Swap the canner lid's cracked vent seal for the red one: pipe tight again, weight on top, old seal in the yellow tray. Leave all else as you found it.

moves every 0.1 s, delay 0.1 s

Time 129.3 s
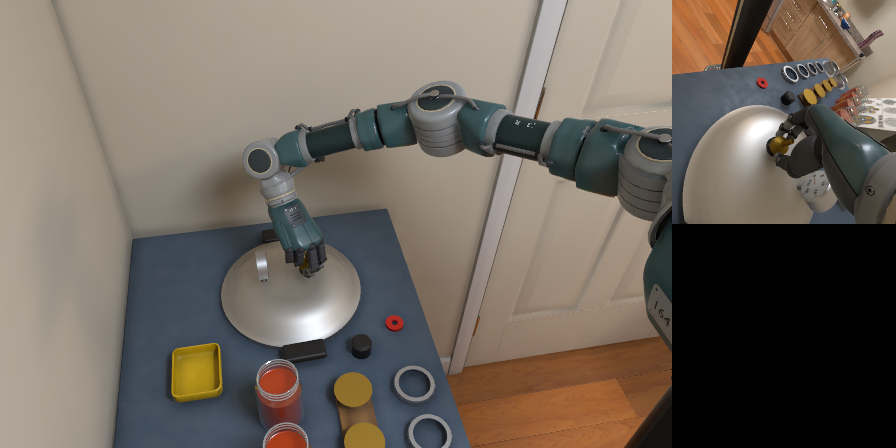C545 R485723445499600499567500426019t513530623i524566626m504563626r490543556l478542551e541647454

hold
R501498500
hold
R502499499500500500500t504529488
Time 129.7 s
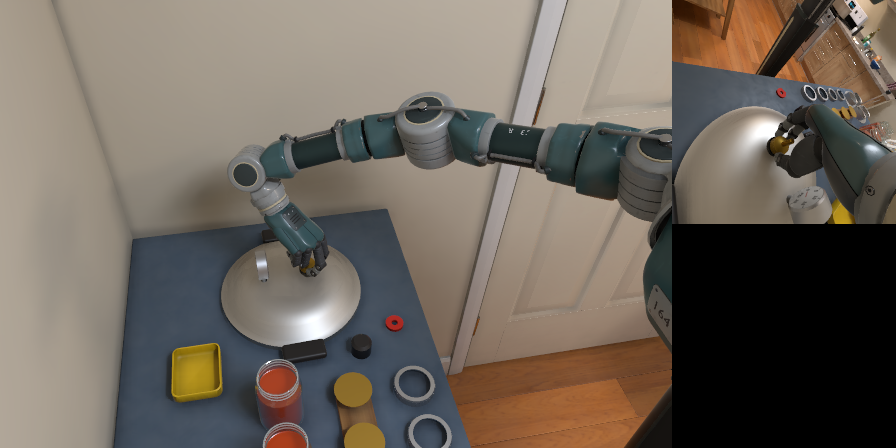C545 R485723444500600499583499445018t512531623i526565625m504564626r490543556l478542551e537647449

hold
hold
Rt505530488i494479492
R502499499500500500500
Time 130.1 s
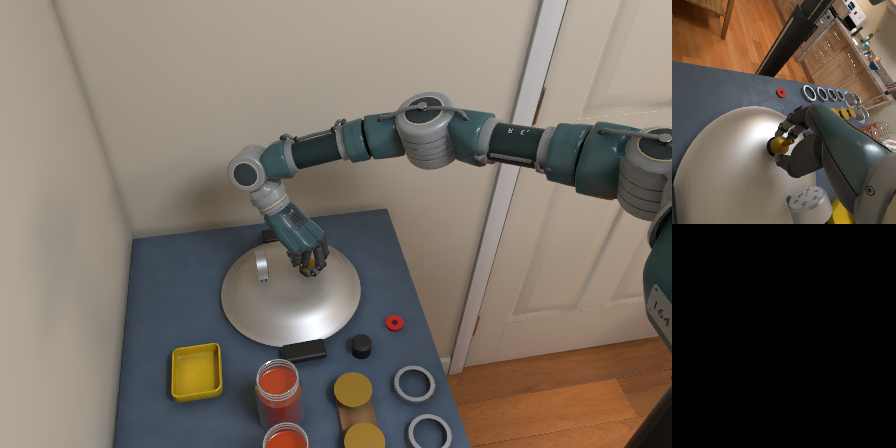C545 R485723444500600498583499445018t512531623i526565625m504563625r490543556l478542551e537647449

hold
Rt506530488
hold
Rt505525491i497482494m502484493
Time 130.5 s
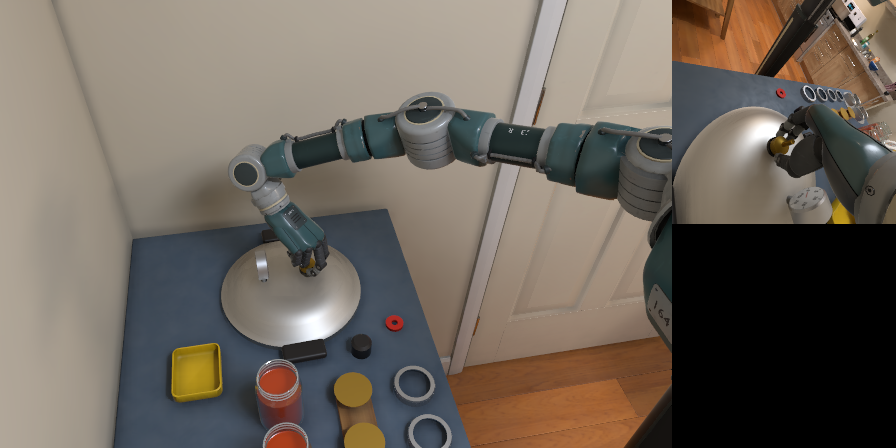C545 R485723444500600498583499445019t512530624i524566625m504563625r490543556l478542551e537647449

R501499499502501500500t501510497i499493498m501494498
R500498500502502500500t499500500i500501500m499500500
R501498501502508500500t499499500m499501500
R501498500501517500500t499498500i500501500m499501500
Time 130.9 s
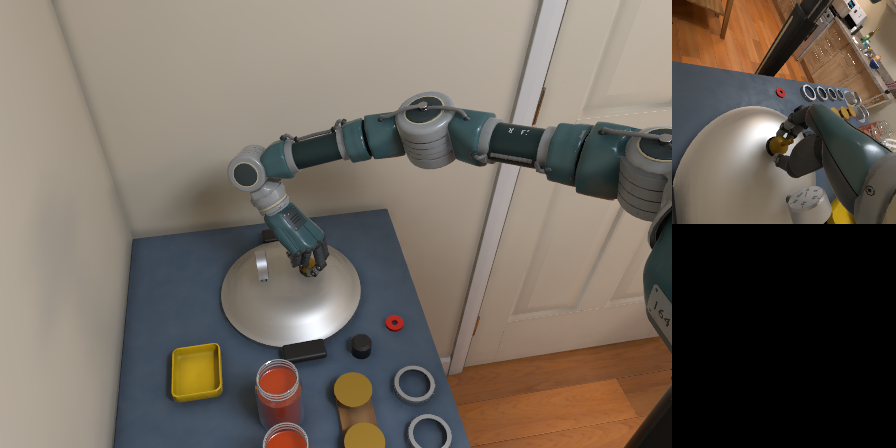C545 R484723444500600499582499443022t512529624i524569626m504565626r490543556l478542551e537647450

R502499500501533499500t500497500m500502500
R503499500500547499500t500494500i499503499m500505499r500499501l500500501
R504499500500556499500t501490500i499508499m501510499r500498504l500498504e540494541
R504498500499558499500t502490500i499511499m502510499r500499503l501497504e544489541
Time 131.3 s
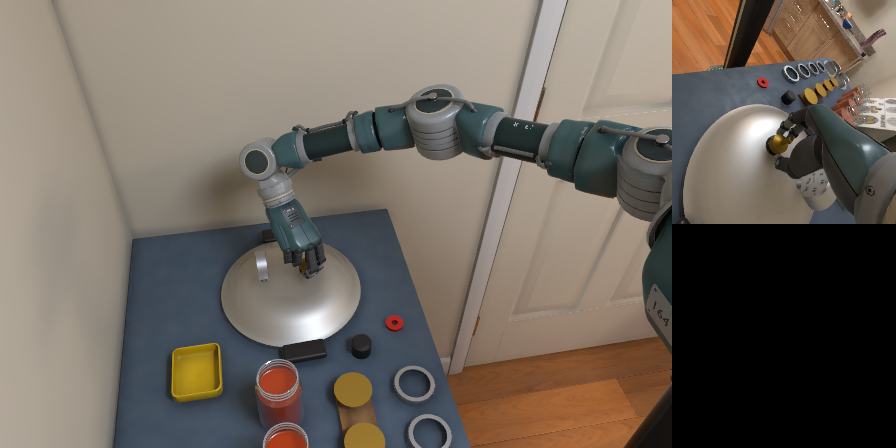C545 R484723445500600500552500415028t512526624i524571626m503567626r490543556l478542551e544647457

R503498498499559499500i500506500m502507500r500499506l500499503e546487537
R503498498499558500500t502497500i500500501r500499505l500500502
R503498498499553500500i500497500m501501500r500500504l500500502
R503499499499547500500t501499501i500498500r500500502
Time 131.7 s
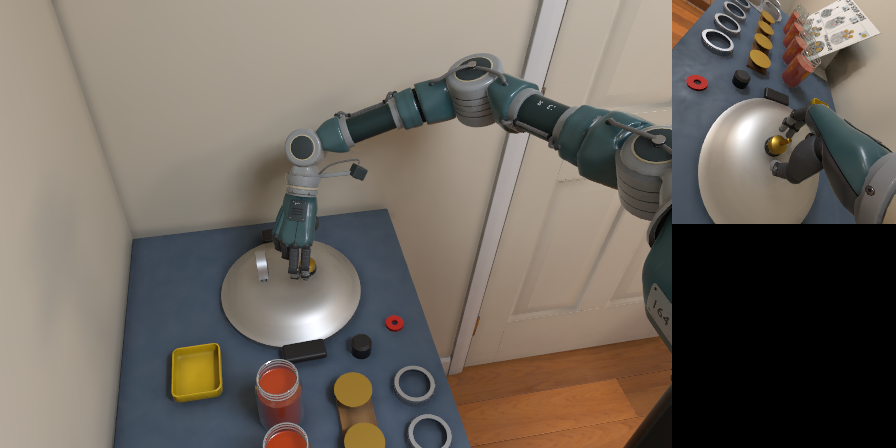C545 R484723445500600501473501404046t514517624i524580625m505577625r490541562l478540555e562642473

R503500498499542499500r500500502l501500502
R502500498499535500500
R502499498500528500500l500500502
R502499498500525500500
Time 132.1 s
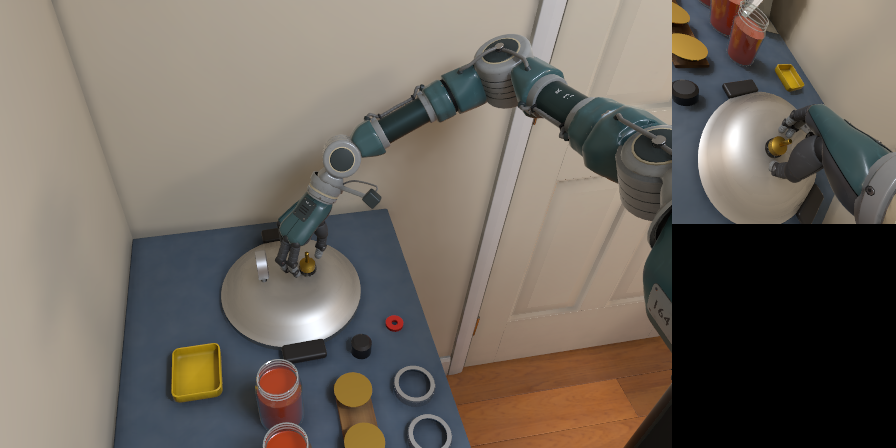C545 R484723445501600500423500436047t515516625i524578625m506578625r490541565l479540557e573637479

R502499498500524500500
R502499498500525500500r500500501l501500501
R502499498500525500500
R501500498500526500500
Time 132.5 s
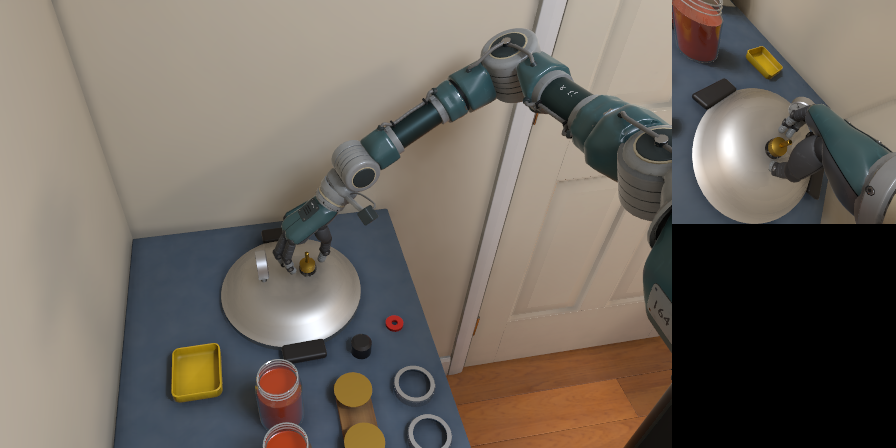C545 R484723445501600500406501467047t515516625i524578625m506578625r490541566l478540559e575636480

R501500499500526500500
R501499499500528500500
R501499499500536500500
R501499499500544500500
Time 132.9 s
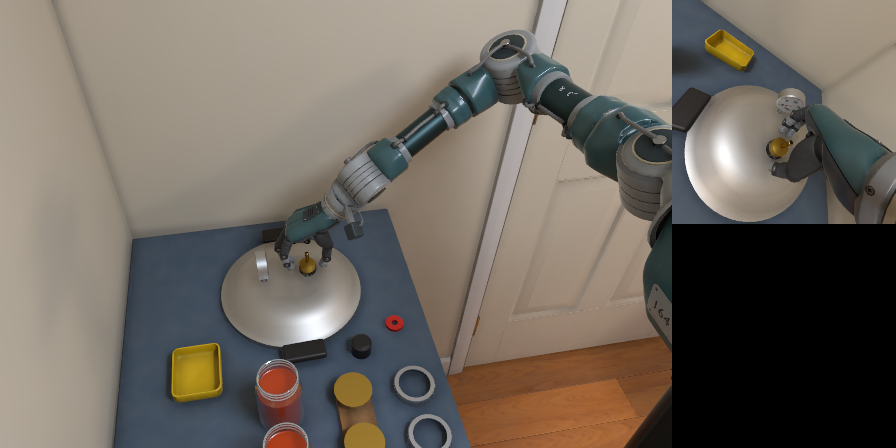C545 R485723445501600500400501504047t515516625i524578625m506578625r490541566l479540559e575636480

R500499499500551500500e473510487
R500500499501556500500
R500499499501558500500
R502500499500558499500e461516473
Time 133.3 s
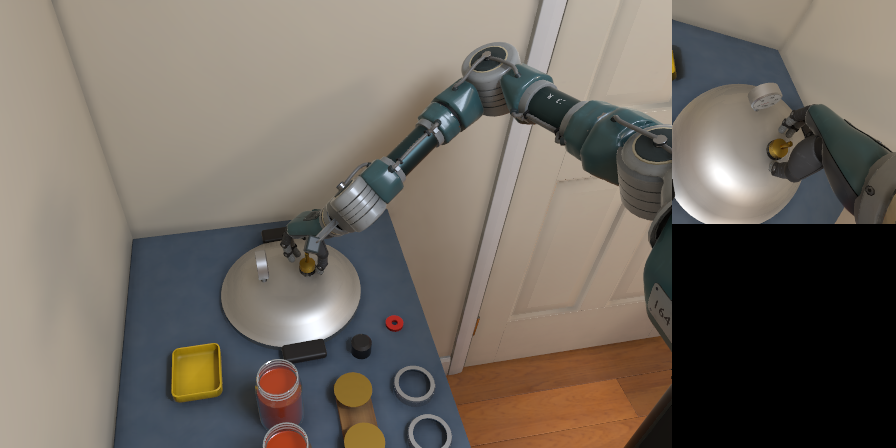C545 R484722445499600499426500567047t515516625i524578625m506578625r490541566l479540559e565641475

R502500499500558499500
R501500499500558499500
R502500498500558498500
R502500498499557498500e473513470
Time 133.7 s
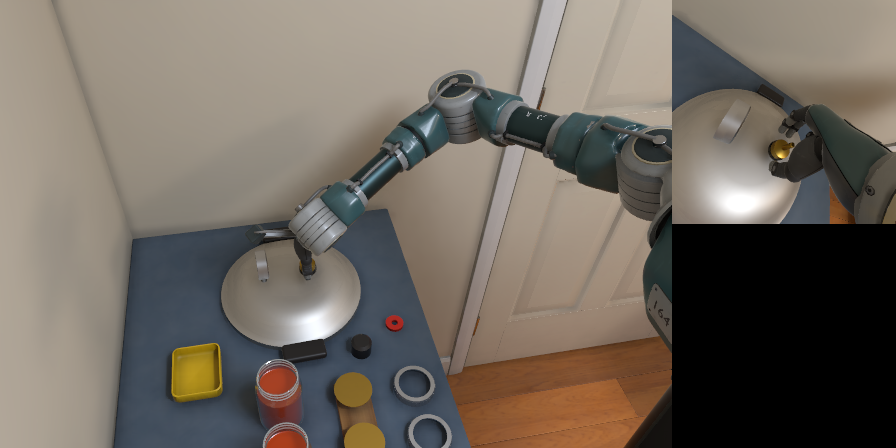C545 R484723445499600500510500600047t515516625i524578625m506578625r490541566l479540559e548649460

R502500498499542499500
hold
R503499499500504500500
hold
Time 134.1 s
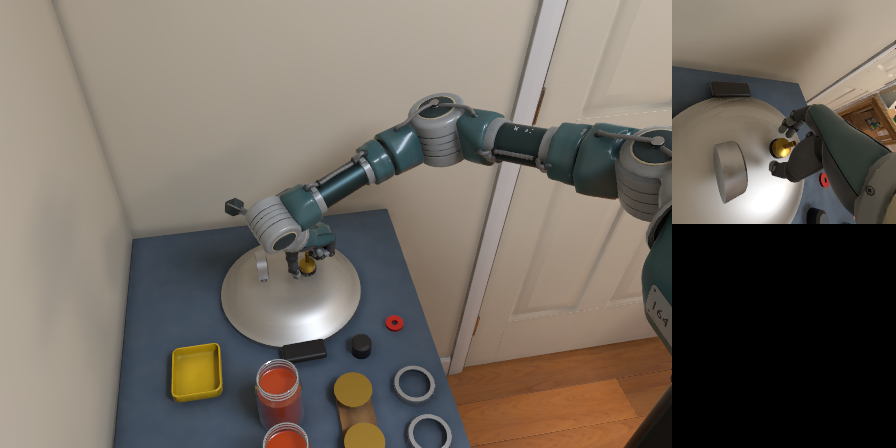C545 R484723445500600500554500584047t515516625i524578625m506578625r490541566l479540559e543651455

R501499499
Rt500502500i500499500m500499500
Rt500507500i500493500m500494500
Rt500512500i500488500m500488500
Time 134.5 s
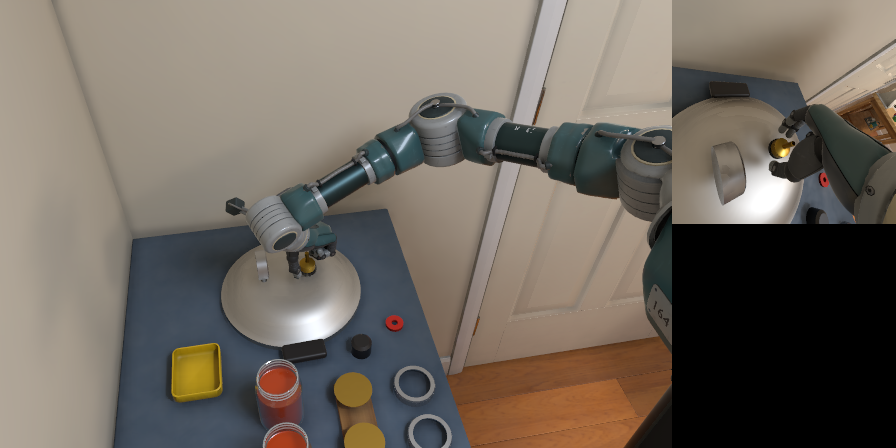C545 R485723445500600500554500584046t515516625i524577625m506577625r490541566l479540559e543651455

Rt500512500i500488500m500488500
Rt500504499i500498500m500499500
Rt501509498i500497499m500498499r500500498l500500499
Rt502516495i499494498m500494497r500500497l500500497
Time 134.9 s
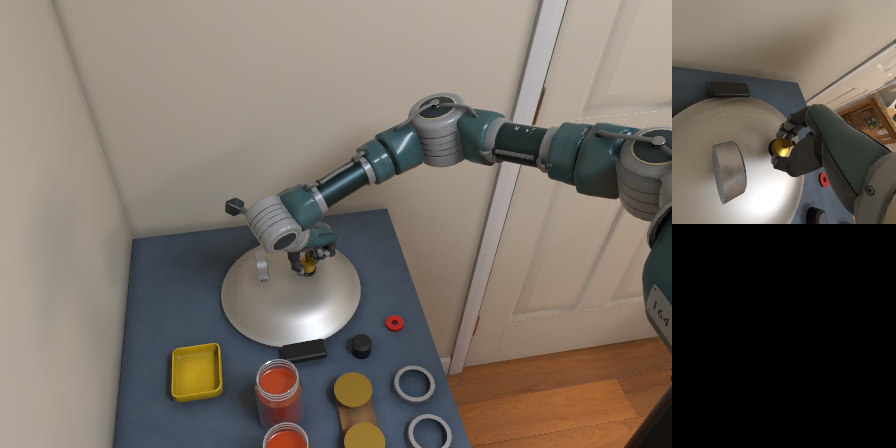C545 R485723445500600500554500584025t515526625i524566626m506567625r490541566l479540559e543651455

Rt502519494i499492497m500492497
Rt502519494i499491498m500491497r500500497l501500498
R502498500500484500500r500500497l501501498
R502498501500460500500l501501498
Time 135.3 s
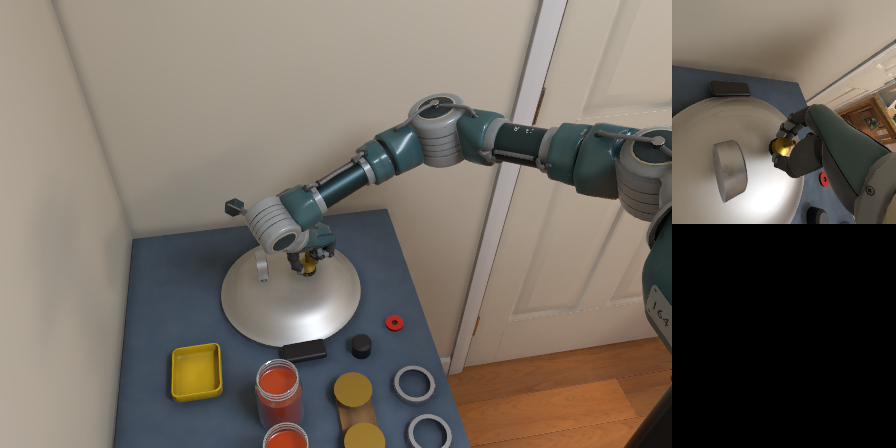C545 R484723444500600500554500584022t515528624i524565625m506567624r490541563l479540556e543651455

R501498501501445501500t501516495i499493498m500493498r500500497l500500498e524487527
R501498501501441501500t501519495m500493498l500500498
R500499501501440500500t501520494r500500497l500500498
R500499501500440500500l500500498e537482530
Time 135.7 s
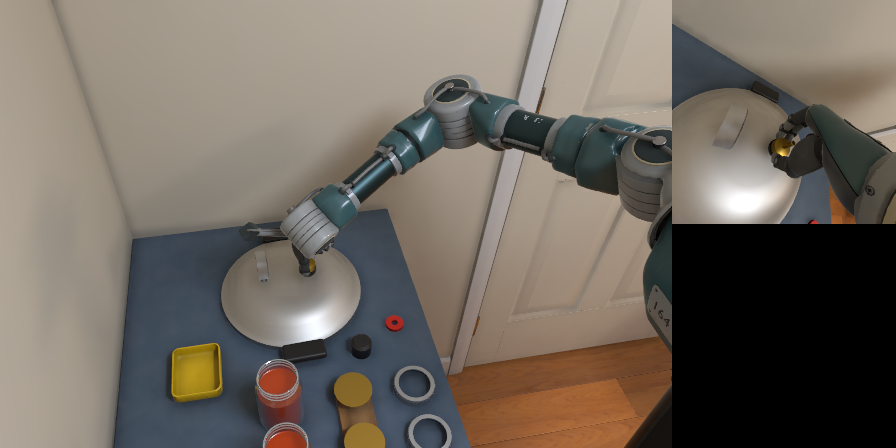C545 R484723444500600500490500599022t516527624i524564625m506565624r490540560l479540554e552647465

R500499501500440501500t500520494r500501498l500501498
R500499501500440501500
R500498501500445501500
R500498501500451502500r499501499
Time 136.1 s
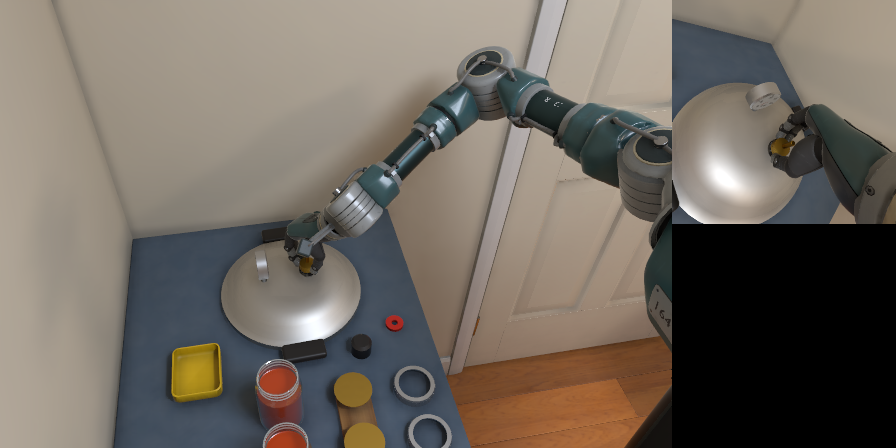C545 R485723444501600500418501558022t516527624i524563625m506565624r491541557l479541551e566640476

R499499501500456502500e518488509
R499499501500463501500
R499499501500471501500t499520494r500501499
R499499501500475501500
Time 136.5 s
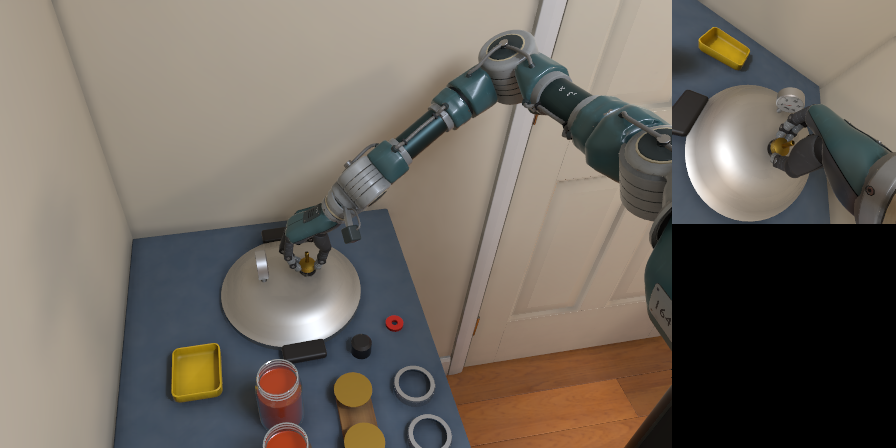C545 R485723444501600500400501498022t517527624i524564625m506565624r490542557l479541551e574636480

R499499501500476501500
R498499501500476501500
R498499501500475501500
R498499501500475501500t497520494
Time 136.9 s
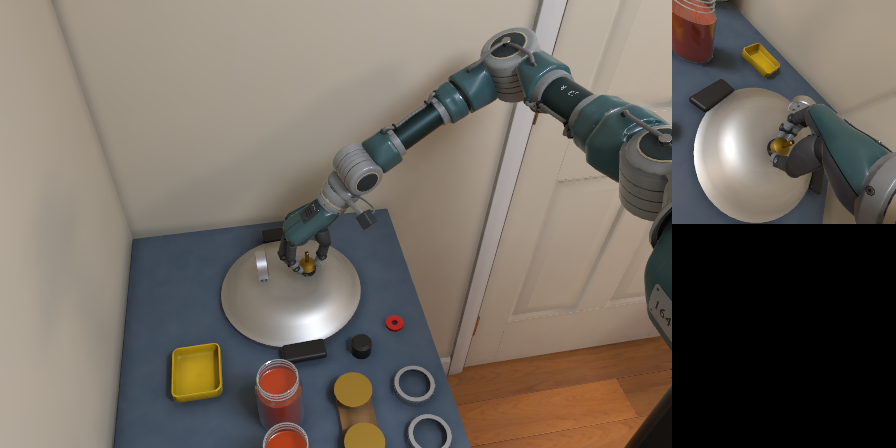C545 R485723444501600500407501464022t517528624i524564625m506565624r490543556l479541551e575635480

R498499500500475501500
R498498500500475501500
R497498500499472501500e490514494
R497498500500462501500
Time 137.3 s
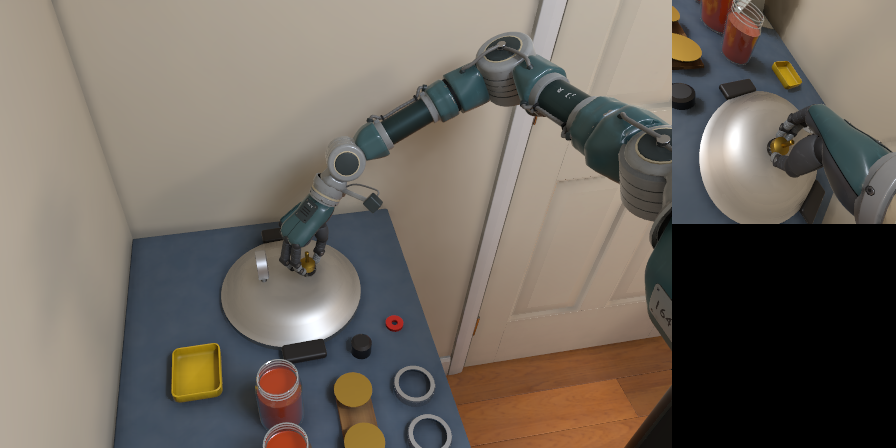C545 R485723445501600501425501434021t517528624i524565625m506565625r490543556l479541551e572637479

R498499499500453501500e473525483
R498499499500446501500t496518494i498491498
R499499499499442501500
R499499499500440501500
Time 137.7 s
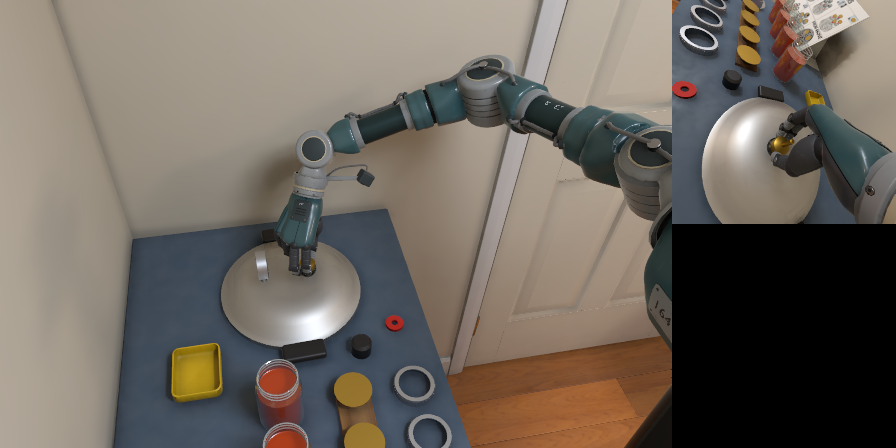C545 R485723445500600501478501402021t517529624i524566625m506566625r490543556l479541551e562646473

R499499498500440501500e448509454
R500499497501440500500
R500499497501442500500e459498455
R501499497501461500500
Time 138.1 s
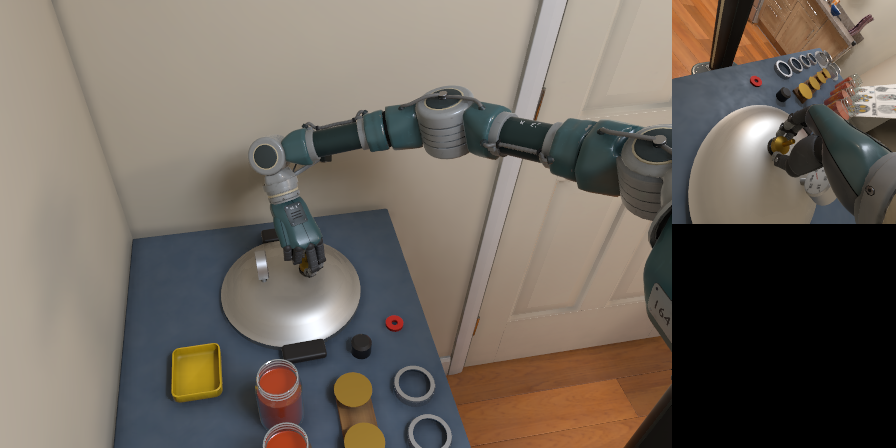C545 R485723445499600499559500419021t515530624i524566626m506567625r490543556l479541551e544650456

R501499498501483500500
hold
hold
R501499497500504500500t499513496i499492497m500492497
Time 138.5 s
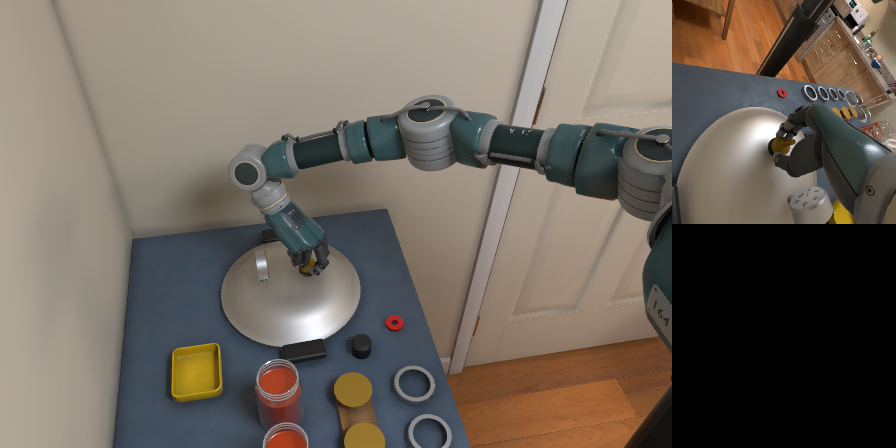C545 R485723445500600500583500445021t514530624i524566626m506567625r490543556l479541551e538649450

R501499497500511500500t500505499i500497499m500497499
R501499498500529500500t500499500i500501500m500501500
R500499498500547500500i499502500
R500499498499557501500t500499500i499502500m500502500e538498540
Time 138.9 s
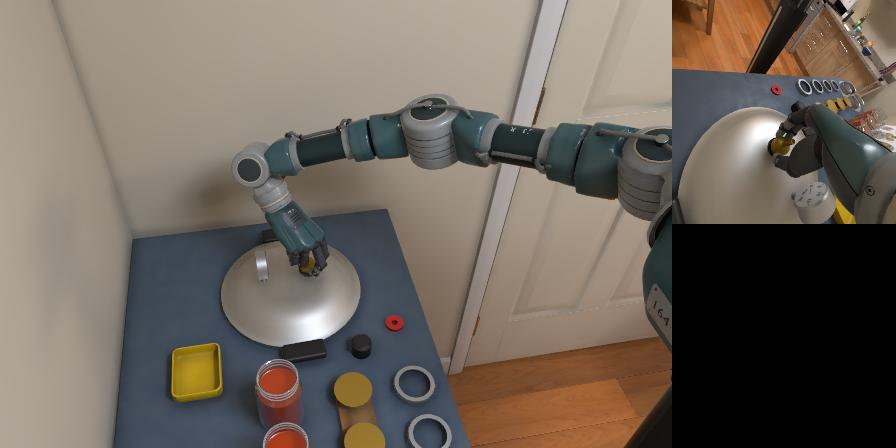C545 R485723445501600500571500430023t514528624i525567625m507568625r490543556l479541551e541649453

R501498499499559501500t500498500i499502500m500503500
R502498500499559500500t501495500i500504500m500505500r500500501l500500501
R502498500499559500500t501489500i500509500m500509500r500500503l500500503
R501498499499555500500m500506500r500499503l500499503e539481526
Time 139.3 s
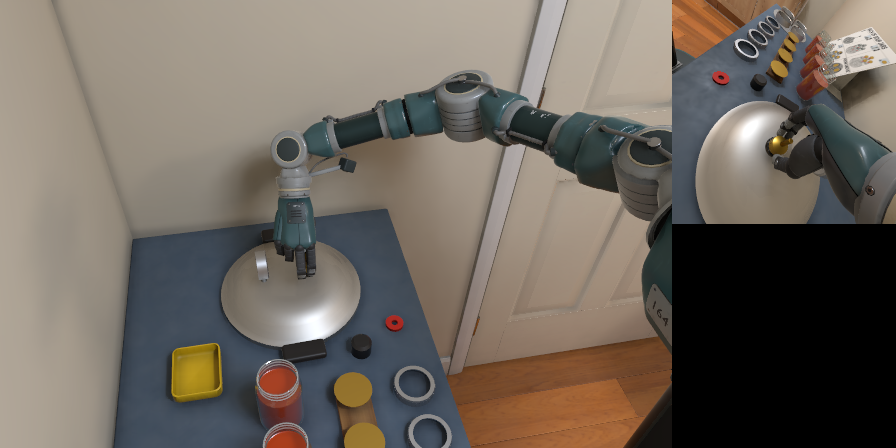C545 R484723445500600501497501400030t514526624i524570625m506571625r490543556l478541551e558647469

R501498499499550501500i500504500r500498506l501498505
R501499499499543501500r500498505l500499503
R502500499500534501500r500500504l500500503
R501499499500528500500r500500502l500500502
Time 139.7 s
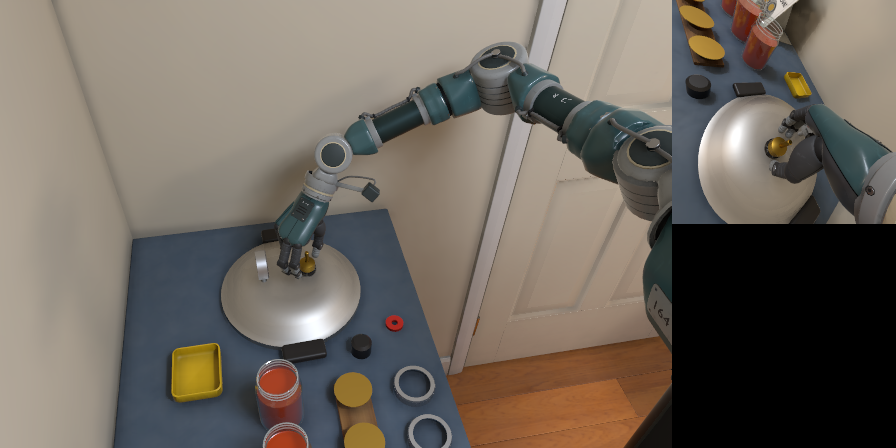C545 R484723445501600500432500427046t515516624i524577625m506577625r490541563l479540556e572640478

R502499499500526500500r500500502
R502499498500526500500l500500501
R502499498500526500500l500500501
R501499498500526500500r500500501
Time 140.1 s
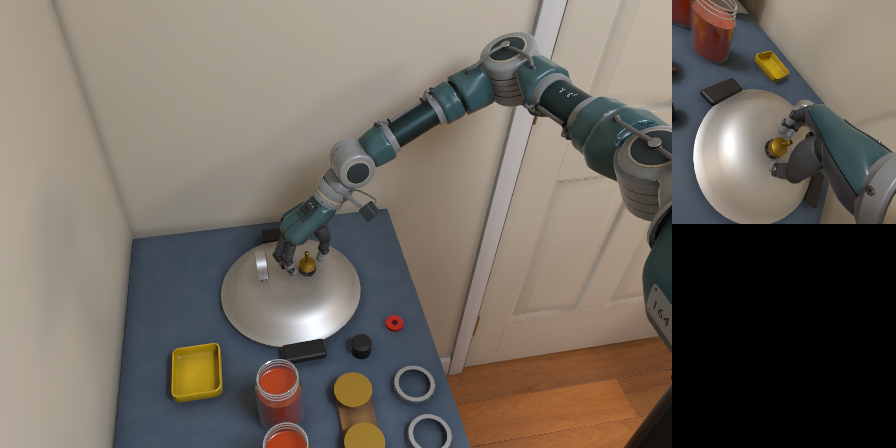C545 R484723445500600500409501458046t515516624i524577625m506577625r490541565l478540558e575637480

R501500499500525500500
R501499499500525500500
R501499499500529500500l501499501
R501499499500537500500
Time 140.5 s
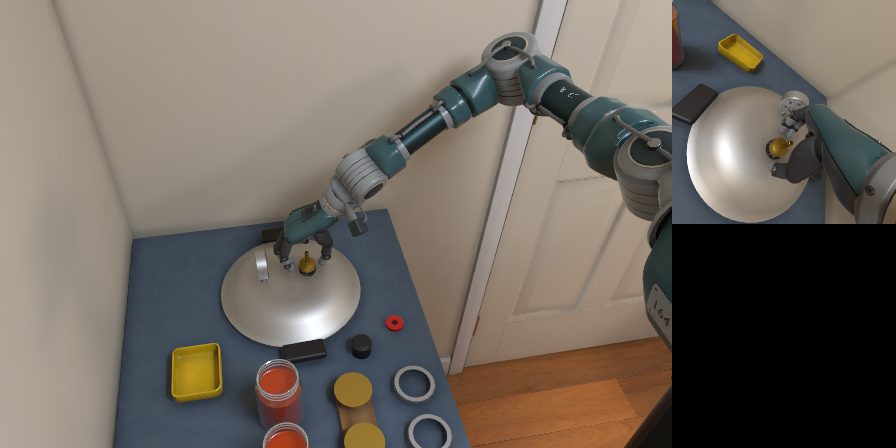C545 R484723445501600500400501493046t515516624i524577625m506577625r490541566l478540559e576637480

R501499499500544500500
R501499499500551500500
R502500499500556500500
R502500499501558500500e464520477
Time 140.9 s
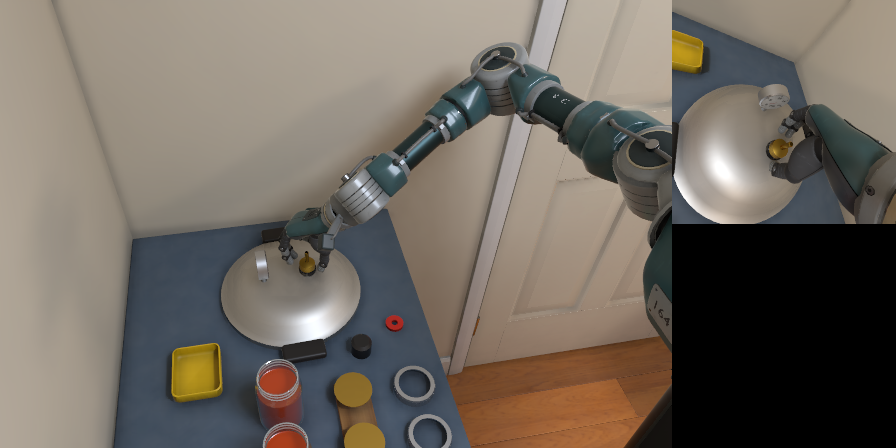C545 R484722445500600499414500550046t515516624i524577625m506577625r490540566l479539560e570642477

R502500499501559499500
R502499499500559499500
R502499498500559499500
R502499499500559498500e468516467
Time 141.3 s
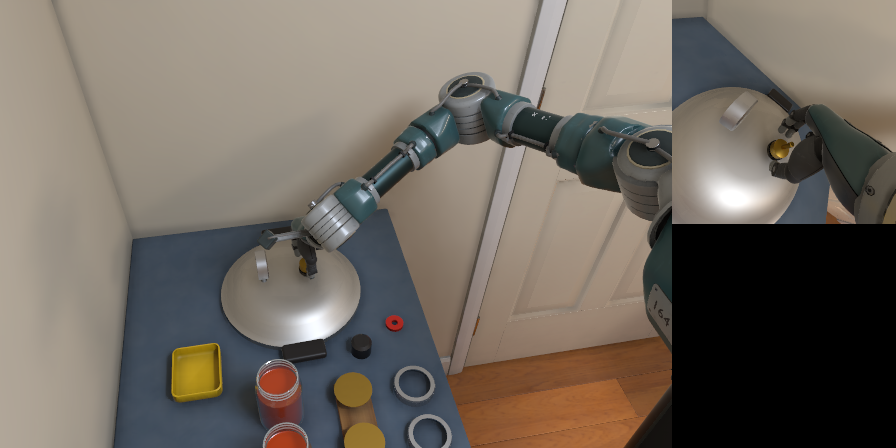C545 R484722445499600500479500598046t515516624i524577625m506577625r490540566l479539560e556650467

R502500498499558498500
R502499498499541499500
R503500498
hold
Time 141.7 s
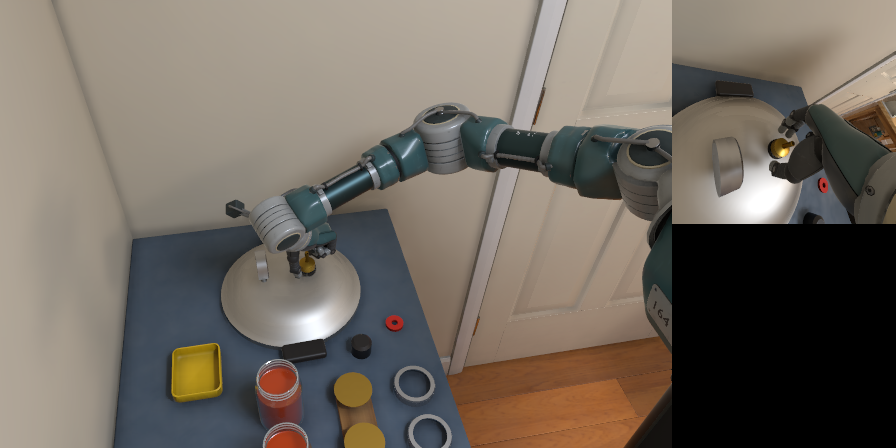C545 R485723444500600500552500585046t515516624i524577625m506577625r490540566l479539560e545656455

R502499499500500500500
hold
Rt500502500i500498500m500498500
Rt500507500i500492500m500493500
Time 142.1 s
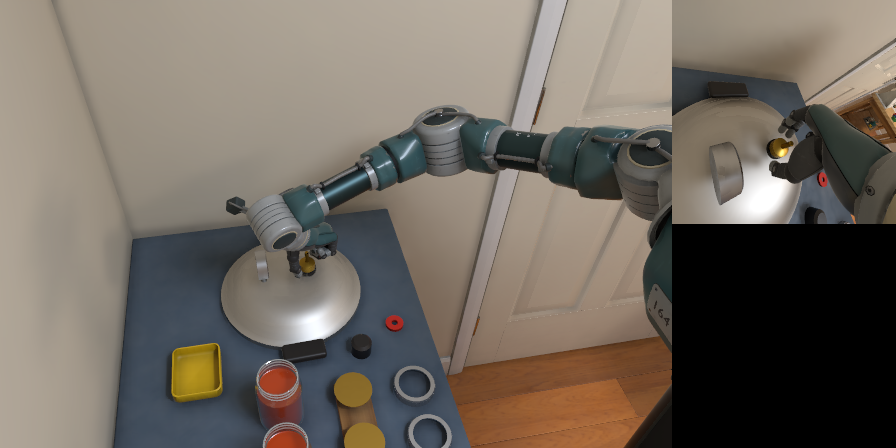C545 R485723444500600500555500584046t515516624i524577625m506577625r490540566l479539560e545656455

Rt500512500i500488500m500488500
Rt500511500i500489500m500489500
Rt500505500i500494500m500495500
Rt500499500i499499500
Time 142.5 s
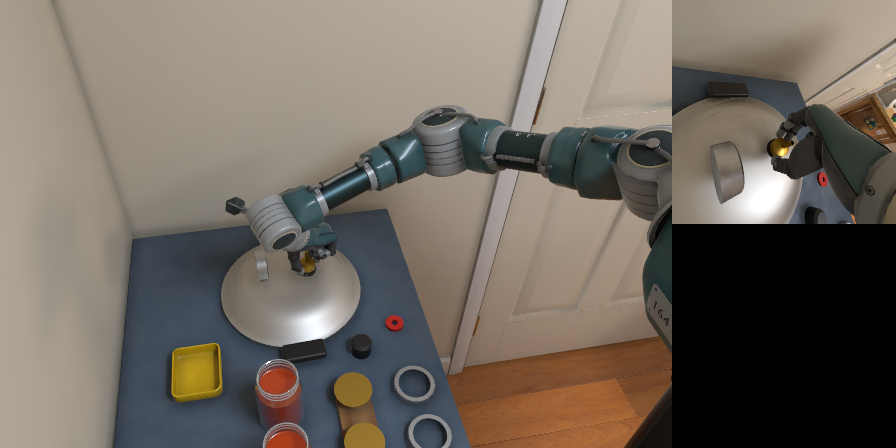C545 R485723444500600500554500584026t515525624i524566626m507567625r490540566l479539560e545656455

Rt501507498i499496498m500496498r500500498l500501498
Rt502515496i499493498m499493497r500500497l500500497
R501499499500499500500t502519494i499491497m499491496l501500497
R501499500501481500500r500500497l501500497
R501499500501458501500t501518495i498490497m500491497r500500497
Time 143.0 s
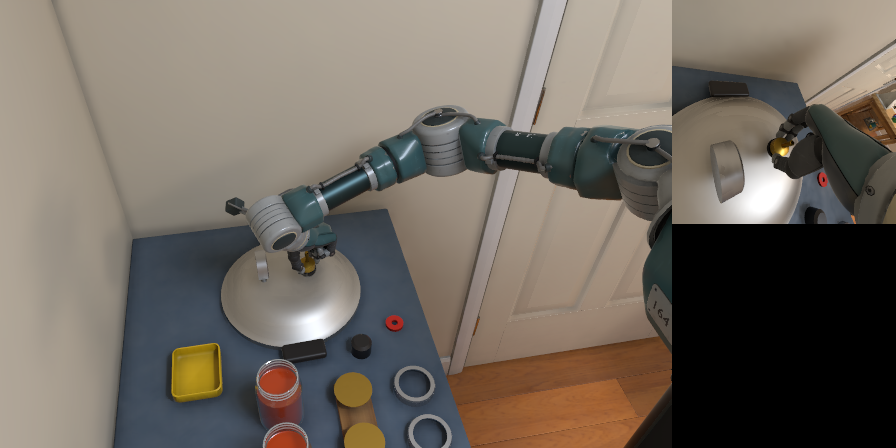C545 R485723444501600500552500585022t515528624i524565625m506565625r490540563l479539557e545656455

R501498500500444501500r500500497l500500498e525483530
R501499500500441500500r500500497l500500498
R500499500500441500500
R500499500500441501500r500501497l500501498
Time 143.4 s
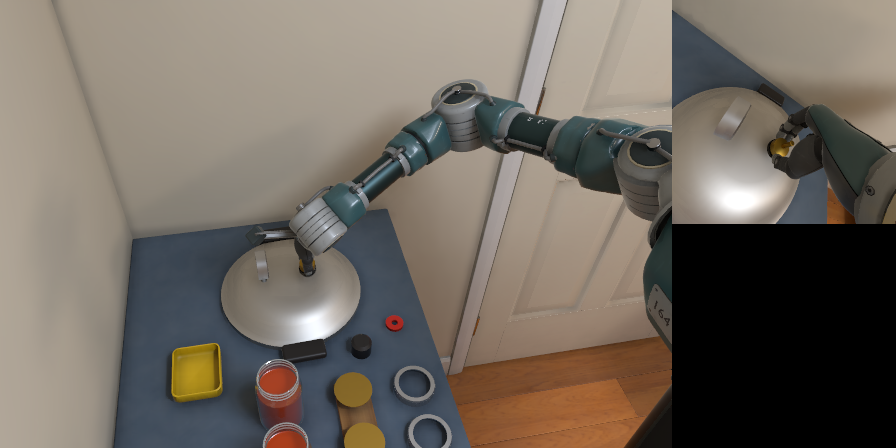C545 R485723444500600500477500597022t515527624i523564625m506564625r490540560l479539554e554651465

R500499500500440501500
R500499500500441501500
R500499500500446501500r499501498l500501499
R500499500500452501500e521480512
